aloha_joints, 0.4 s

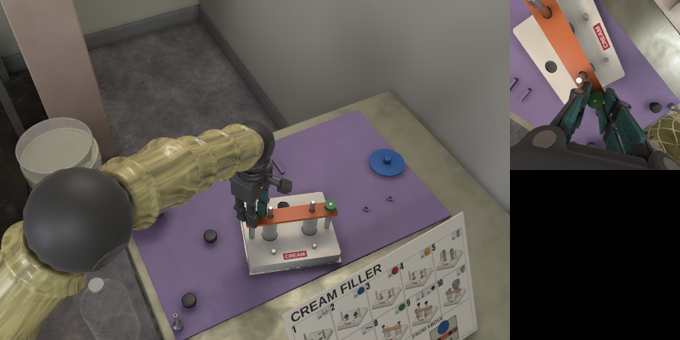R joints 142 17 15 96 -28 -53 100, 788 -239 145, 0 1 -100, -98 -17 0, 24. Torso joints 519. Base. Camera 306 -736 1132, 45 45 -77, 71 -70 0
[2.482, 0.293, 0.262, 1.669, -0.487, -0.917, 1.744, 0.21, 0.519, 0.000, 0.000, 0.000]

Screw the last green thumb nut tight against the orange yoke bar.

[2.513, 0.124, 0.089, 1.670, -0.203, -0.858, 2.386, 0.00, 0.520, 0.000, 0.000, 0.000]
